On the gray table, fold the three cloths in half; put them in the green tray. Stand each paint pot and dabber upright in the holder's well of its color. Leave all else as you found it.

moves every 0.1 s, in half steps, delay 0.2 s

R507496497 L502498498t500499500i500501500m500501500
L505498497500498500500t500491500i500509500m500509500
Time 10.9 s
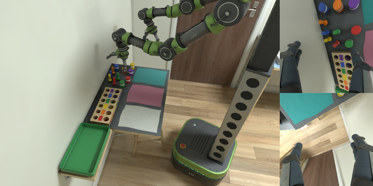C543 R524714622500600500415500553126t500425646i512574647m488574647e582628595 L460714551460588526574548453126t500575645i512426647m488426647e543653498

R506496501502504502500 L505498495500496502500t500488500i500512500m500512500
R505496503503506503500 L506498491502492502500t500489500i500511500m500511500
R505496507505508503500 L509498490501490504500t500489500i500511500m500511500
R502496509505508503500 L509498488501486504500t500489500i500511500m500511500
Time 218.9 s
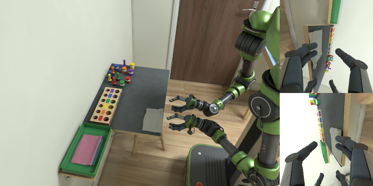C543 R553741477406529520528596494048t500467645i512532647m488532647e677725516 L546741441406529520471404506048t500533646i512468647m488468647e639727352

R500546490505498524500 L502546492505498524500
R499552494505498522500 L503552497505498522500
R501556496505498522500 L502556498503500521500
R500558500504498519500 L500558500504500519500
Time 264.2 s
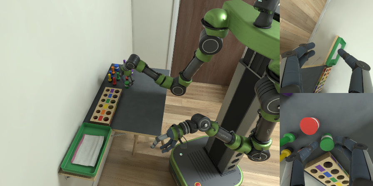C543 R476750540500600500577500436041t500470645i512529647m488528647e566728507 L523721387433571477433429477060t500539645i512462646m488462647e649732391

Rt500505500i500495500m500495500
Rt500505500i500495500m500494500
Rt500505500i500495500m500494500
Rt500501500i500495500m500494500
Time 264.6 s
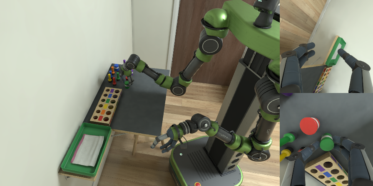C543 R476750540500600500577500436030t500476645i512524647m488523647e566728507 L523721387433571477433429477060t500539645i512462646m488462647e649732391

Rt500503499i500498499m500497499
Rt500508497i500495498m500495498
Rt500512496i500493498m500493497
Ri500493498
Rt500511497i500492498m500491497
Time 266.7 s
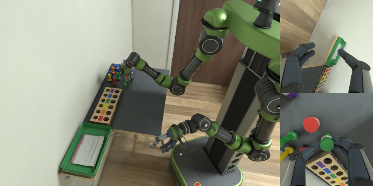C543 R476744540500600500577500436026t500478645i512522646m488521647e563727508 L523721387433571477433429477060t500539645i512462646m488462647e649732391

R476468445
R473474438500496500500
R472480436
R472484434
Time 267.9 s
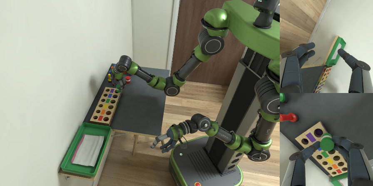C543 R463736514500600500580500440026t500478645i512522646m488521647e552723500 L523721387433571477433429477060t500539645i512462646m488462647e649732391

R477502448500498500500
R479504450500496500500
R481504457
R484504463
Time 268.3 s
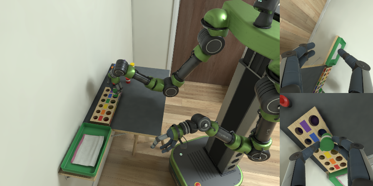C543 R458737503500600500581500441026t500478645i512522646m488521647e548721496 L523721386433571477433429477060t500539645i512462646m488462647e649732391

R490510473500498502500
R493516484
R497518493
R500516498
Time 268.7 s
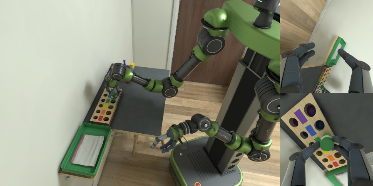C543 R455738497500600500582500442026t500478645i512522646m488521647e547720494 L523721386433571477433429477060t500539645i512462646m488462647e649732391

R502510498
hold
hold
hold
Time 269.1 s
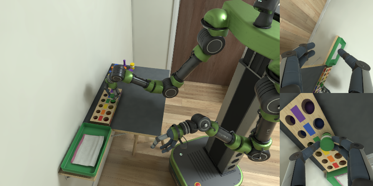C543 R455741497500600500582500442026t500478645i512522646m488521647e548720494 L523721387433571477433429477060t500539645i512462646m488462647e649732391

hold
R502500500
R500502500
R500504498
R500504498
R500504498
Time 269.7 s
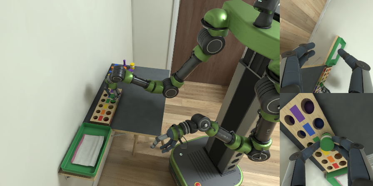C543 R455742497500600500582500442026t500478645i512522646m488521647e548721494 L523721386433571477433429477060t500539645i512462646m488462647e649732391

R502504500
R502502500
hold
hold
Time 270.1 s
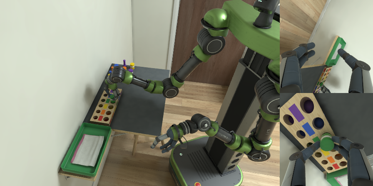C543 R455743496500600500582500442026t500478645i512522646m488521647e548721494 L523721386433571477433429477060t500539645i512462646m488462647e649732391

R502500500
hold
R502502500
R502504498
R502504498
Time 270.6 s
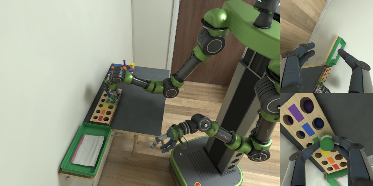C543 R455743497500600500582500442026t500478645i512522646m488521647e549721494 L523721386433571477433429477060t500539645i512462646m488462647e649732391

R502506498
R502506500
R502508500
R502510500
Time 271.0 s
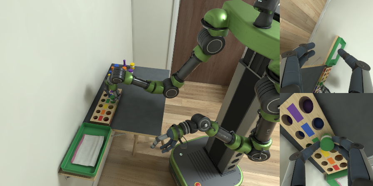C543 R455744496500600500582500442026t500478645i512522646m488521647e549721494 L523721386433571477433429477060t500539645i512462646m488462647e649732391

R502510500
R502512500
R502510500
R502510500
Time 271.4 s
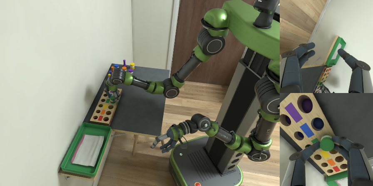C543 R455746496500600500582500442026t500478645i512522646m488521647e550721494 L523721386433571477433429477060t500539645i512462646m488462647e649732391

hold
R502504500
R502504498
hold
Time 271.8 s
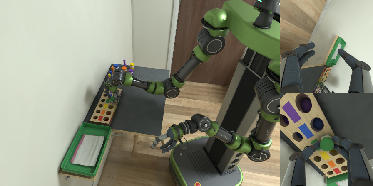C543 R455748497500600500582500442026t500478645i512522646m488521647e550722494 L523721386433571477433429477060t500539645i512462646m488462647e649732391

hold
hold
R502500500t500505499i500496499m500496499
Rt500501500i500500501m500500501
Rt500499500i500502500m500502500
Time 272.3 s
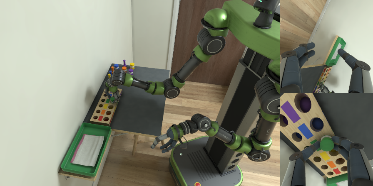C543 R455748496499600500582500442026t500478645i512522646m488520646e550722494 L523721386433571477433429477060t500539645i512462646m488462647e649732391

Rt500497500i500503500m500503500
Rt500496499i500504499m500504499
Rt500492500i500508500m500509500
Rt500491500i500508500m500510500
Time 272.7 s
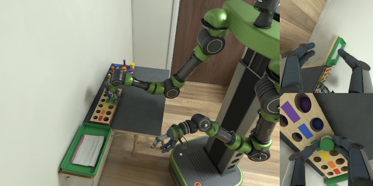C543 R455748496500600500582500442031t500475645i512524646m488523647e550722494 L523721386433571477433429477060t500539645i512462646m488462647e649732391

hold
Rm500504500
Ri500502500
hold
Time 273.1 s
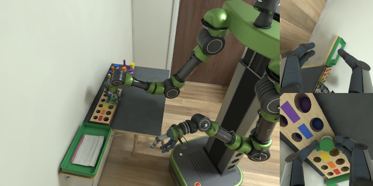C543 R455748496500600500582500442048t500467645i512532646m488532647e550722494 L523721386433571477433429477060t500539645i512462646m488462647e649732391

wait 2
R502496500
R502494500
R502490500
R502484500
R502478498
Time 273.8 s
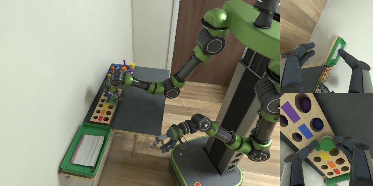C543 R455748497500600500582500442049t500466645i512533646m488533647e550722494 L523721386433571477433429477060t500539645i512462646m488462647e649732391

R500472498
R500468498
R502470500
R502480500
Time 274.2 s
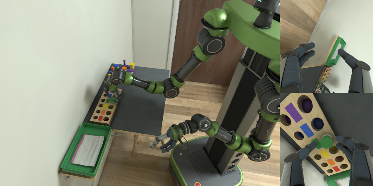C543 R455745496499600500582500442050t500466645i512533646m488533647e549721494 L523721386433571477433429477060t500539645i512462646m488462647e649732391

hold
hold
hold
R506492510
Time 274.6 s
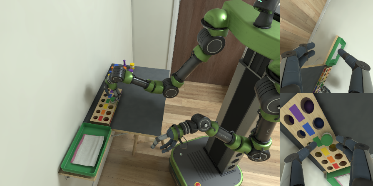C543 R455742496500600500582500442050t500466645i512533646m488533647e548721494 L523721386433571477433429477060t500539645i512462646m488462647e649732391

R510486519500502500500
R517480535500504500500
R521478550500508500500
R528482568500510500500
R533488581500512500500
